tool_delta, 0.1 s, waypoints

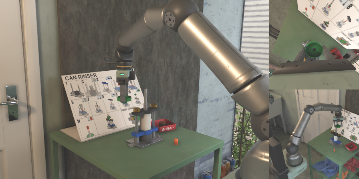R -42 270 1125, 0 100 0, 12 0 99, 59. Camera 450, 0 20 98, 100 -1 0

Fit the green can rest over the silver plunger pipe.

R478494458500500489494
